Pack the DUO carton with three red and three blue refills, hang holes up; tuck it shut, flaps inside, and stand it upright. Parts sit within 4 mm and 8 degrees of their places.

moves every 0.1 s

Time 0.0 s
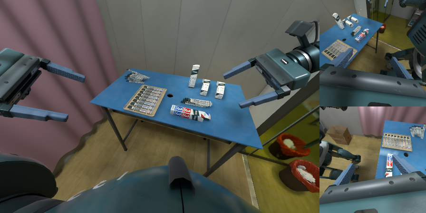C544 R554548317423563510499482598110e625559259 L449540301580556520510520403110e379575264

hold
B501502499
B505506496
B511513491
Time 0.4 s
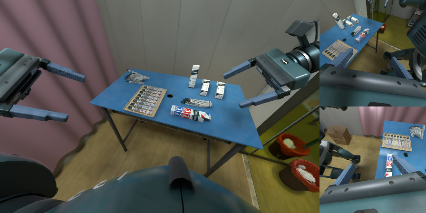C544 R554548317423563510499482598110e625560259 L449540301580556520510520403110e379575264

B517520487
B521526483
B524529481
B527532478
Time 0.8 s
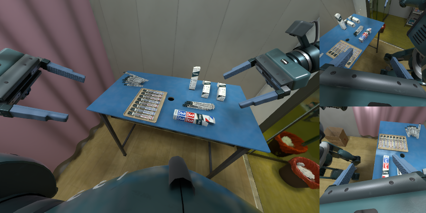C544 R554548317423563510499482598110e626560259 L449540301580556520510520403110e380575262

B529534477
B530536476
B529535477
B527533478
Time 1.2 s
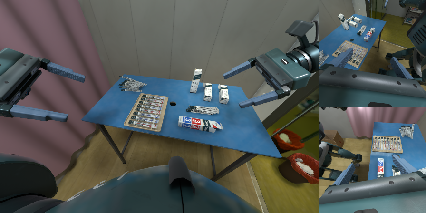C544 R554548317423563510499482598110e626559258 L449540301580556520510520403110e380575261

B524529480
B521525483
B516519487
B511514491
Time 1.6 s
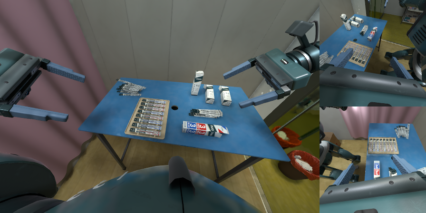C544 R554548317423563510499483598110e625559259 L449540301580556520510520402110e379575263

B506507495
hold
hold
hold
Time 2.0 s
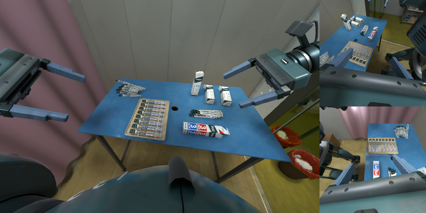C544 R554548317423563510499482598110e625559259 L449540301580556520510520403110e379575264

hold
hold
hold
R502512501498501496500 L504508507500500501500
R504524503496503492500 L508518516499500502500
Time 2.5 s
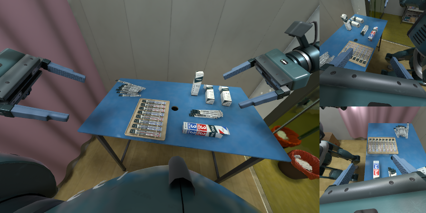C544 R554550317424564510499483599110e625560259 L450541302580556520510520403110e379575264

R505530504495503490500 L513529526498501503500
R505531504495503490500 L517536533498501503500
R504531505495504490500 L519543538498501505500
R505530505496504490474 L520546540498502508500
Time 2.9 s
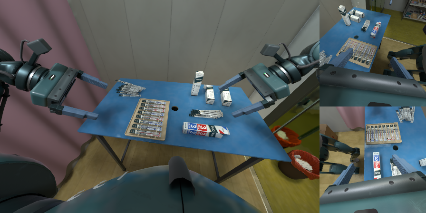C544 R556563319434575509502490600110e625560259 L456556315577561516507517402110e379576265

R505530504496504489500 L520549542497504511500e509494529
R505530504496504489460 L518549542496505513460e520502539
R505530504496504490460 L517549542496505516460e529506545
R506530504496504490462 L516549541495506519460e536505547
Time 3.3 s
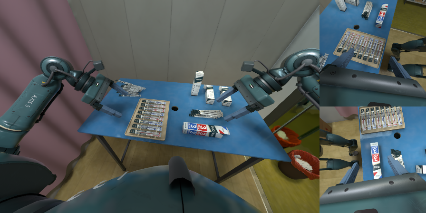C544 R558575321447585507506495600080e624562260 L464576332566575507498512401099e387575280

R506530504496504490500 L514544537495507519460
R505530504496505489500 L511537531495506518460
R504530503496505490500 L508532524496505515460
R503530504497504491500 L506529518498504511460
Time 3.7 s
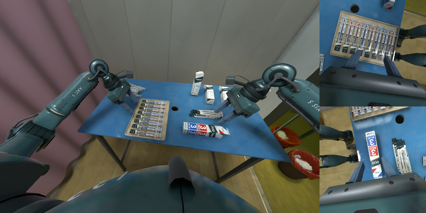C544 R560588322461592505513500599051e622564261 L469593345545589496487502401063e401576295

R498531503499502494500 L503530511499502506461
R493531502500501497500 L501532505
R492526501 L500528501
R494520501 L500521500
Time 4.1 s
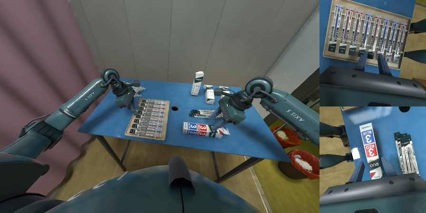C544 R558600323466594505515500599051e620568262 L470605348540591494485500401027e403579295

R496510501500500500500 L500511500
R498504500
R500500500 L500500500
hold
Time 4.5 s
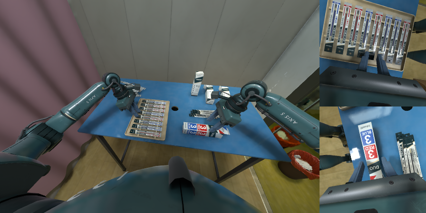C544 R557603323466594505515500599051e620569262 L470608348540591494485500401024e403580294

hold
hold
R497505500 L500501502
R493512500499500500500 L499503503500499500500
R492516500 L499505502
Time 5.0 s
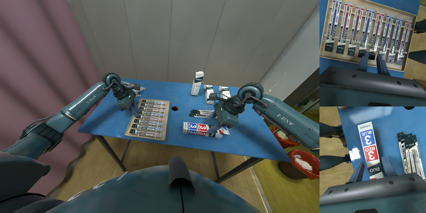C544 R555606323466594504515501599051e619570262 L470609349541591494486500401024e403580295

R493516501 L500507501
R494516501 L500509500
R494517500 L500511500
R494516500 L500510500
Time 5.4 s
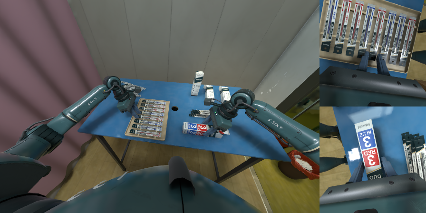C544 R553613324466594504515501599051e617573262 L470613349540591494486500401024e403581294

R495513501 L500508500
R497508500 L500505500
R499503500
hold
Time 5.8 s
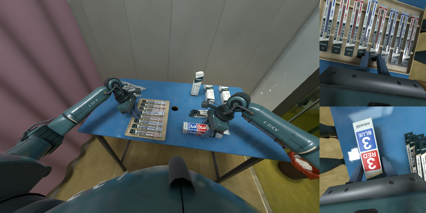C544 R552616324466594504515501599051e616574263 L470615349541591494486500401024e404582293

R500500500500500500497 L501500499500500500497
R500500500500500500496 L500500500500500500496
L500500500
R500500500500500500497
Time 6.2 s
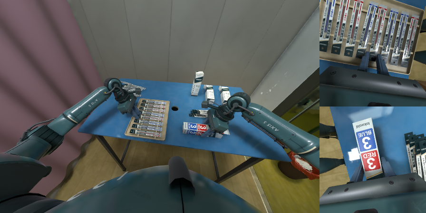C544 R552616324466594504515501599044e616574263 L470615349541591494486500401022e404582293

hold
R500500500500500500497
hold
hold
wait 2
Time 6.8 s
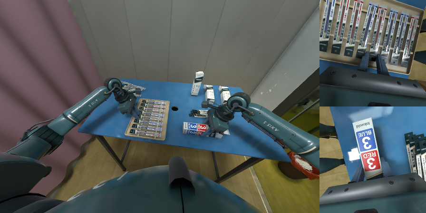C544 R552616324466594504515501599042e616574263 L470615349541591494486500401022e404582293

R499489500499502501500
R498478500497506502500
R495476499492516505500
R491482498487525508500
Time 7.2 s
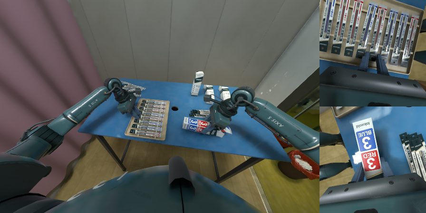C544 R550608323462592502530510595042e617573264 L470615349541591494486500401022e404582293

R488486498484530510500
R488488498483530510500
R490490498485526508500
R492492499486522507500
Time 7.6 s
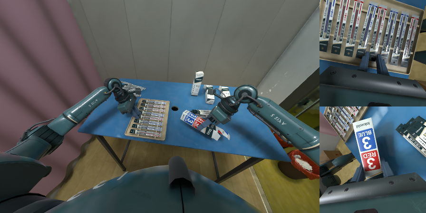C544 R546604323451587500561535571042e616574264 L470615349541591494486500401022e403582293

R491493499485522507500
R489492500483524508500
R490492500483522507500
R491492500484520506500
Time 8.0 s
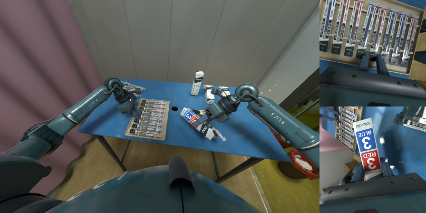C544 R542601322442582497573553542042e615575264 L470615349541591494486500401022e404582293

R491492501482521506500
R490491501480522507500 L500498500
R490492502481520506500 L500488500
R491492502482518505500 L500476501501501501500
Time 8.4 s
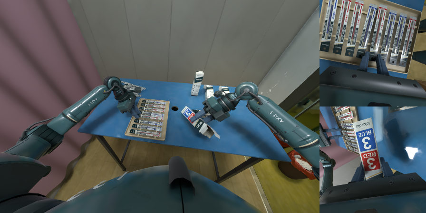C544 R538597323433574494574567499042e614576265 L470612349540591494486500401022e403581294

R491491502480519506500 L502463505504505504500e507488515
R491491502478520506500 L505456510508510507500
R491492503479519505500 L510452514512515510500e513471527
R492492503480517505500 L512452515515517513500e512460529
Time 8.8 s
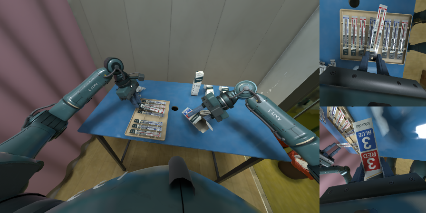C544 R534593324426566492563566459042e612577266 L473593353529596501469511405022e407573302

R492493503478516505500 L514452514516518513500e511454527
R492493504476517506500 L516452512516518513500e512449524
R492493505477516505500 L518453510515518513500e513446520
R493494505478515504500 L520453508515518513500e515446516
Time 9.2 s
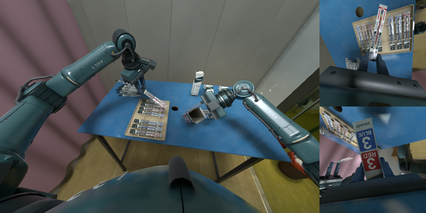C544 R531590326419558490545550426042e611577267 L480573358513598518443522421022e412552312

R492495505476514504500 L522452506516518513500e519450513
R492496505474515505500 L523452503516519513500e519452508
R493496505475514505500 L525453501516519513500e522450505
R494498504476512504500 L527454498515518513500e521453501
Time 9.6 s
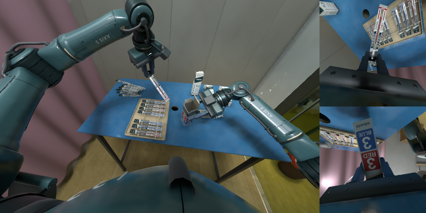C544 R528588328413548488526522406042e609578269 L490553359501592538420524445022e420531316

R493498505475511504500 L531458496515518512500
R493499507471512504500 L535463494516518512500e528463498
R493499507470513504500 L541471492516518513500e532465496
R493500506470512504500 L546477490516518513500e537471496
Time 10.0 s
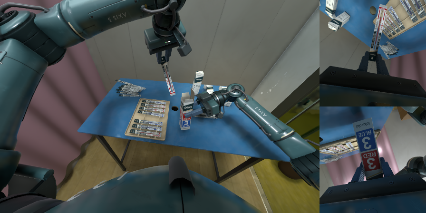C544 R525588330408537485508482402042e607579271 L505539356498581558405517473022e432515315

R495500505477508503500 L547484489514517512500
R497500504484505502500 L544489489512515510500
R499500502492503501500 L533493491509511507500
L522495493506507505500
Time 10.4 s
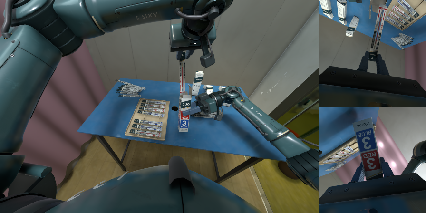C544 R523588332406532485503462407042e605580272 L521534352500571571400506493022e447508314

L511498497503504502500
hold
hold
hold
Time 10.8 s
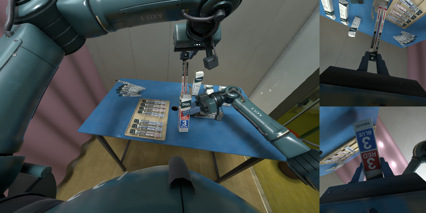C544 R524588332406532485503463407042e605580272 L523534351500569572400505496022e449508313

L502509496
L504520492500499499500
L503532487501499498500
L501538484503499498500
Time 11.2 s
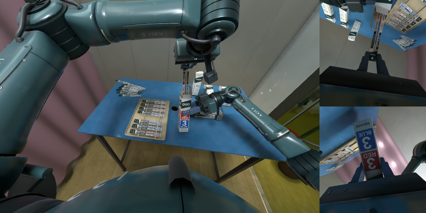C544 R524588332406532485503463407042e605580272 L524544347501569573400507495022e449510314

L499540483504500498500
L500538484505500498500
L500531488504499499500
L500522492503499500500
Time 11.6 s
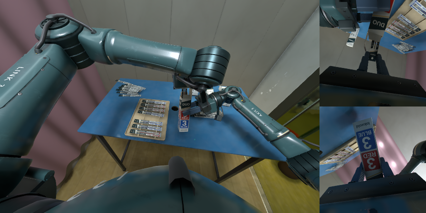C544 R524588332406532485503463407042e605580272 L524558342502564577401509495022e450517317

L500511496501500500500
L500504499
hold
hold
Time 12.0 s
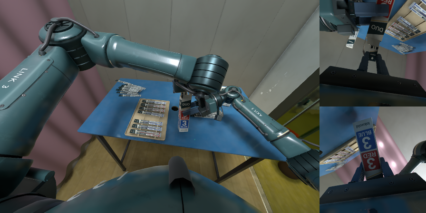C544 R524588332406532485503463407042e605580272 L525560341502563577401509495022e451518317

L501508500500500501500
L502516501498500502500
L502519505494501502500
L502517509491501502500
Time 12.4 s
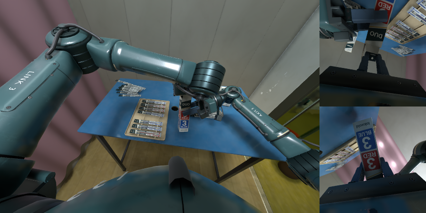C544 R524588332406532485503463407042e605580272 L525566342501567574400507495022e452520317

L502513508492501503500
L504509505494502504500
R499498500500500500496 L503506503497502504500
R499498499501500500509 L501505502499500502505
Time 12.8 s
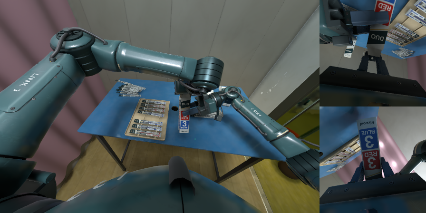C544 R523589332406532484502461408043e605580272 L527568344500572569400502497022e453522318

hold
R501499500501500500497
hold
R500500500
R500501500501500500496
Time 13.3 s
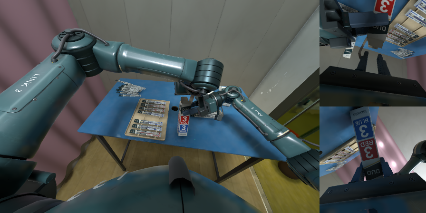C544 R523588332406532485502462407041e605580272 L526569345499572569400502496027e453522318

R500501500500500500509
R500500500
hold
hold
hold
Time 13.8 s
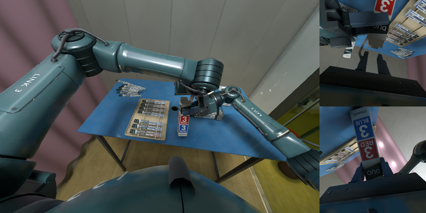C544 R523588332406532485502462407041e605580272 L526569345499572569400502496027e453522318

L495496489503500500500
L489492479505499499500
L480493475503496495500
L473499480499491492500e479497501
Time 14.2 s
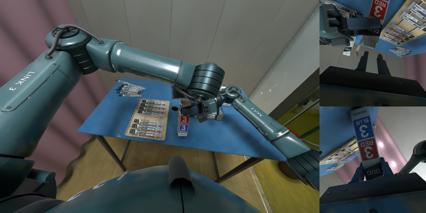C544 R523588332406532485502462407041e605580272 L522567338499569572400505494027e450520318

L469510494492485489500e473500501
L469518506486482487500
L469523513483481486500
R500500500500500500510 L470523513482481486500
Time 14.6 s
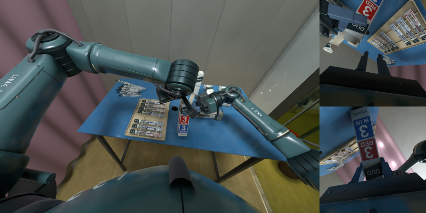C544 R523588332406532485502462407041e605580272 L509573338497580560407520469027e437524318

R500500500500500500505 L470522513482480485500
L471521513482481485500
L471522513483481486500
L472521513483481486500
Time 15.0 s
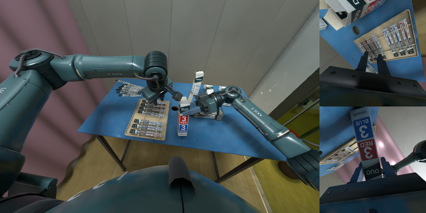C544 R523588332406532485502462407046e605580272 L497582344503593536425526439027e421534316

L472520513483481486500
L472520514483481485500
R500502499 L473520513483482485500
R500505498 L473519513483482486500
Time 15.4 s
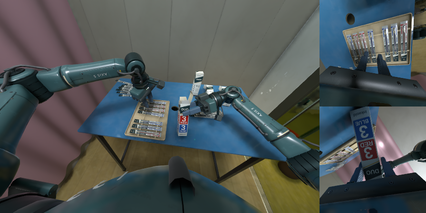C544 R523588331406532485502462407046e605580272 L485591349516598515450521416027e408542311

R499508497 L473518514483481486500
R499509496 L474519514483481486500
R499510496 L476523513484483487500
R500509496 L480526511487486489500
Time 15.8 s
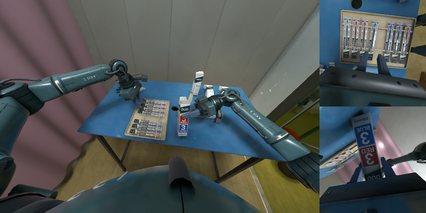C544 R523592330406532485502462407046e605581270 L474599355535594497478505403027e400550306

R500507497 L488525507493491494500
R500505498500500500497 L496521503
L500513500500500500500
hold
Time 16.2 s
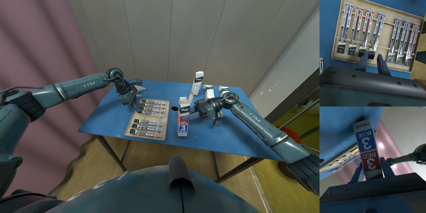C544 R523594329406532485502462407043e605582269 L471608357540591494485500401027e399554304

R500500500500500500497
hold
hold
hold
hold
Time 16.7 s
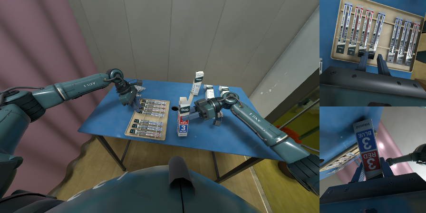C544 R523594329406532485502462407042e606582269 L471608357540591494485500401027e399554304

L501500501500503500500
L502502502500505500500
L501504501500504500500
L500507500
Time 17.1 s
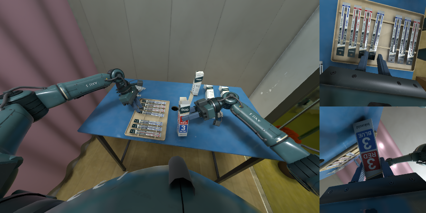C544 R523594329406532485502462407042e605582269 L471609357540591492480500402027e400554305

L500509500
L500511500
L500510500
L500509500
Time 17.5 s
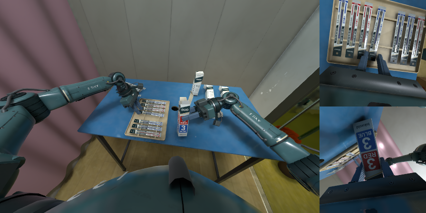C544 R523594329406532485502462407042e606582269 L471613357540591492480500402027e401556305

L500505500
L500502500
hold
L500500500500500500497
